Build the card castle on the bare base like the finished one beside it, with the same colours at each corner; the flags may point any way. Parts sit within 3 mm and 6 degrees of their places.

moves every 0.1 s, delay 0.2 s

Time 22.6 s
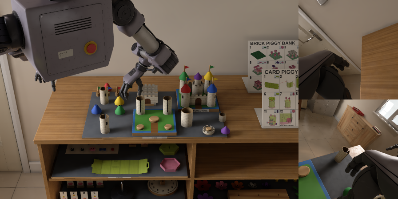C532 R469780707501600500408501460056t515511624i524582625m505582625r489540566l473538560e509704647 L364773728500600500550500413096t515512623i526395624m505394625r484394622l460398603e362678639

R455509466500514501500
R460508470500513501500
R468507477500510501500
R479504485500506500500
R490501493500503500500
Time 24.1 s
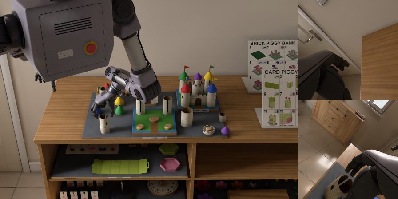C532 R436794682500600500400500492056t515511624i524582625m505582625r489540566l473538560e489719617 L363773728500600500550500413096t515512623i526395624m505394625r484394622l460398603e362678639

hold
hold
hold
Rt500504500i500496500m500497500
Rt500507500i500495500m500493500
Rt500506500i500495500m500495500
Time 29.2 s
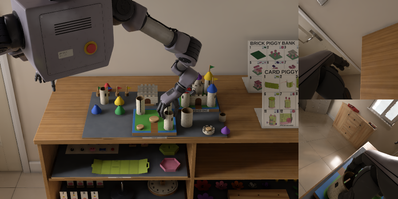C532 R516793680499600498404498473040t515518625i523573625m505574625r488543556l472540551e531686638 L364773728500600500550500413096t515512623i526395624m505394625r484394622l460398603e362678639

Rt500495500i500504500m500505500r500500501
Rt500494500i501506500m500508500r500498505l500499504
Rm500505500r500499505l501497505
Rr500499505l501498506
R500493500i500502500r500499505l500499505
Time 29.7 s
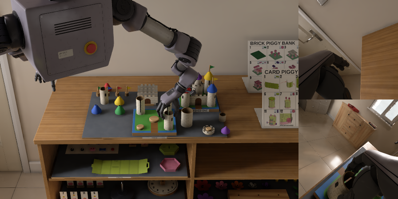C532 R516793680499600498404498473051t515514625i523579625m505581625r488541559l472539553e531686638 L364773728500600500550500413096t515512623i526395624m505394625r484394622l460398603e362678639

R500482500t500498500i500503500m500501500r500499505
R495473504500501500500l500500502
R483468510500503500500t500499500l500500501
R468473516500504500500m500501500
R458486521500505500500
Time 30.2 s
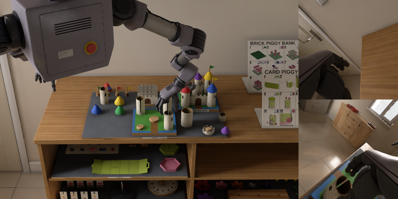C532 R514784681499600498403498474056t515511625i524583625m505582625r489540566l473538559e536678639 L364773727500600500550500413096t515512623i526395624m505394625r484394622l460398603e362678639

R451497524501507501500
R449503526501507501500
R450505527501507500500
R450506527501507499500
R450506526501507499500
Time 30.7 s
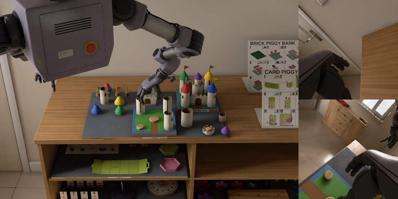C532 R490780694499600498401499485057t515511625i524583625m505583625r489540566l473538559e534680641 L364773728500600500550500413096t515512623i526395624m505394625r484394622l460398603e362678639

R450506526501507500500
R453505525501507500500
R455505525501507500500
R461504521501506499500
R470503515501504499500
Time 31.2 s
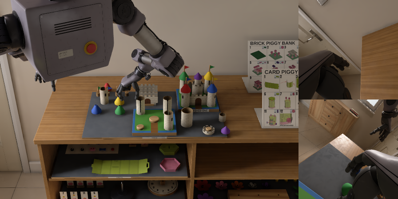C532 R464783709499600499400499498057t515511625i524583625m505583625r489540566l473538559e514703641 L364773728500600500550500413096t515512623i526395624m505394625r484394622l460398603e362678639

R481502509
R492501504500501500500
hold
hold
hold
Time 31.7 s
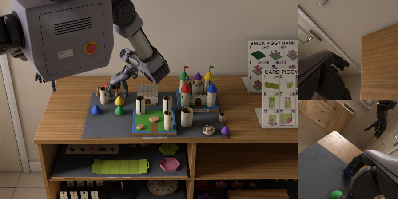C532 R452784715500600500400500503057t515511625i524583625m505583625r489540566l473538559e499711644 L363773728500600500550500413096t515512623i526395624m505394625r484394622l460398603e362678639

B503497500
B514491500
B528483500
B538477500
B541474500
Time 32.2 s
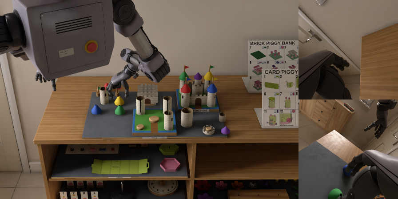C532 R453784721500600500400500504057t515511625i524583625m505583625r489540566l473538559e499711650 L364773734500600500550500413096t515512623i526395624m505394625r484394622l460398603e362678646

B537476499
B528482499
R500501499 B514492500
hold
hold
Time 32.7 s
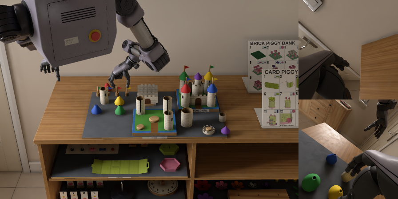C532 R454783742500600500400500504057t515511625i524583625m505583625r489540566l473538559e500711669 L365773755500600500550500413096t515512623i526395624m505394625r484394622l460398603e363678665

hold
hold
hold
hold
hold
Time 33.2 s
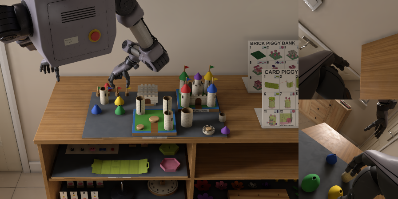C532 R454784741500600500400500504057t515511625i524583625m505583625r489540566l473538559e500711670 L365773754500600500550500413096t515512623i526395624m505394625r484394622l460398603e363678665

R494495504500503500500
R486492508500506500500
R476496513500509500500
R469502517500512500500
R466505518500514500500
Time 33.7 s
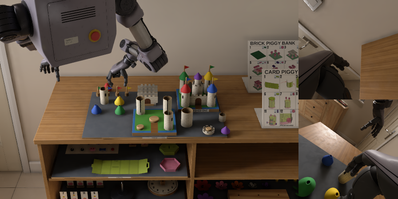C532 R450782743500600500400500510057t515511625i524583625m505583625r489540566l473538559e498711670 L365773754500600500550500413096t515512623i526395624m505394625r484394622l460398603e363678665

R468507518501513500500
R474506515501511500500
R481504511501508500500
R491502505500504500500
R497501501
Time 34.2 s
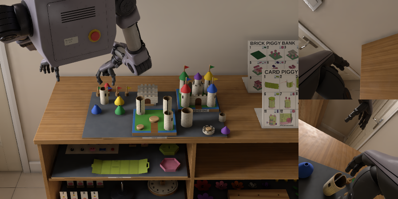C532 R434785752500600500405500532057t515511625i524583625m505583625r489540566l473538559e481716672 L364773754500600500550500413096t515512623i526395624m505394625r484394622l460398603e363678665

hold
hold
R497507498
R493515495
R493521495
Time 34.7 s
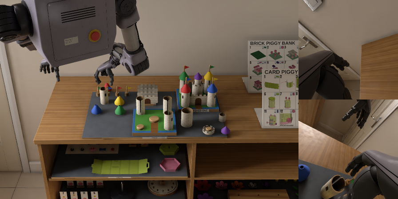C532 R432786753500600500406500534057t515511625i524583625m505583625r489540566l473538559e478717673 L365773754500600500550500413096t515512623i526395624m505394625r484394622l460398603e363678665

R496523497
R498521499
R499515499
R500508500
hold
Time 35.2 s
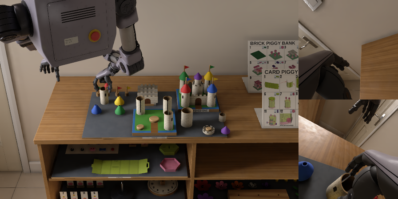C532 R430796751500600499406500534057t515511625i524583625m505583625r489540566l473538559e472717674 L365773754500600500550500413096t515512623i526395624m505394625r484394622l460398603e363678665

R500500500
hold
Rt500502500i500498500m500498500
Rt500505500i499494500m500495500
Rt500508500i499491500m500492500
Rt500504500i500495500m500495500
Rt500504500i500496500m500495500
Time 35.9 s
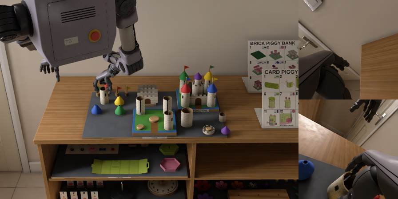C532 R430798751500600500406500534051t515514625i523579625m505580625r489540566l473538559e472717674 L365773754500600500550500413096t515512623i526395624m505394625r484394622l460398603e363678665

Rt500504500i500497500m500496500
Rt500501500i500500501m500500501
Rt501505499i500498500m500498499r500500499
Rt501510498i500496499m500495498r500500497l500500498
Rt501514497i499493498m500493497
R500498500r500500497l500500497
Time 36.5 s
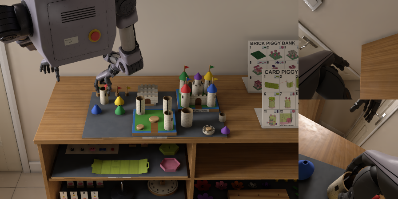C532 R430798751500600500406500534041t515519625i523575626m505575626r489540566l473538559e472717674 L365773754500600500550500413096t515512623i526395624m505394625r484394622l460398603e363678665

R501488499t501513498i499493499m500492499r500500497
R504477496500502499500l500500498
R511471486500508499500r500500497l500500498
R518470475500513500500m500493498r500501497l500500498
R525478467500516501500t500511498i500495499m500494498l500501498
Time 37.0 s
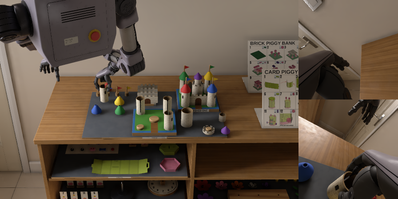C532 R430792751500600500406500535037t515520624i523573625m505573625r489540561l473538556e474718671 L365773754500600500550500413096t515512623i526395624m505394625r484394622l460398603e363678665

R528487462500519501500t500509498i500496499m500495498r500501498l500501498
R530495460500521500500t500508499i500497500m500496499r500501498l500501498
R530498460500521500500l500501498
R530500459500521500500t501510499i500496500m500495499r500501499
R529501460500521500500r500501499l500501499
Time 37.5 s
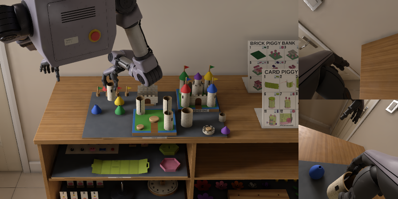C532 R443782733500600500422500562038t515520624i523573625m505573625r488542557l473539553e493718647 L365773754500600500550500413096t515512623i526395624m505394625r484394622l460398603e363678665

R529501460500521500500t501508498i500496499
R530501460500520500500t501506499i500497499m500496499
R530501460500520500500t500505499i500498499m500497499r500500501l500500501
R529501460500521500500t500507499m500496499r500499502
R529501459500521500500t501510498i500496499m500495498r500500501
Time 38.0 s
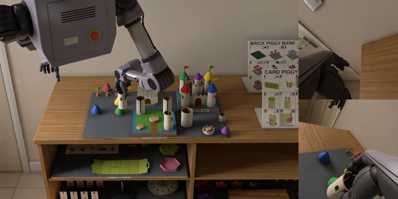C532 R460782709500600500454500589038t515519624i523573625m505573625r488543556l472540551e504707616 L365773754500600500550500413096t515512623i526395624m505394625r484394622l460398603e363678665

R529502460500520500500t501513498i500495499m500494498
R529505461499520500500t501514498i500494500m500493498r500500499l500500499
R525509465500518500500i500494499r500500499
R518513475500514500500m500492498
R512515483500509500500t501511498m500494499
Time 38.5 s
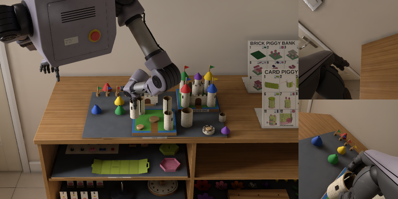C532 R474783689500600500487500599037t515520624i523573625m505573625r488543557l472540552e507696600 L365773754500600500550500413096t515512623i526395624m505394625r484394622l460398603e363678665

R506510493500504500500t501510499i500496500
Rt501509499m500495499
Rt501508499i500497500
Rt500506499m500496499
Rt500504499i500499499m500497499r500500501l500500501
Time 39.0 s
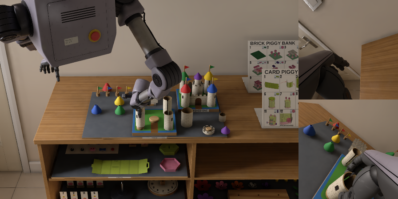C532 R480788681500600500502500600038t515520625i523573626m505573625r488543556l472540551e507693597 L365773754500600500550500413096t515512623i526395624m505394625r484394622l460398603e363678665

R500503500t500503499m500498499r500499503l500499502
R500506500r500499504l500499503
R500508500t501507499i500498500m500496499r500499503l500499503
R500509500t501512499i500495500m500494499r500500501l500500501
R500508500t501515497i500493499m500492498r500500498l500501499
